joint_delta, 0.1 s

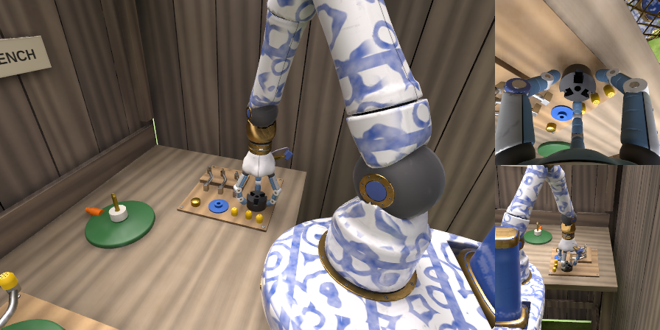R joints 38 28 -6 132 8 21 -152, 303 -230 41, 0 0 -100, -19 98 0, 63, tips 0 -38 146, 34 20 147, -35 20 147. Torso joints 592. Base. Camera 189 354 506, 21 -83 -52, -97 -26 3

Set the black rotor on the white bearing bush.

R503507503500501492499491t500505500i496497500m505498500 B500500500
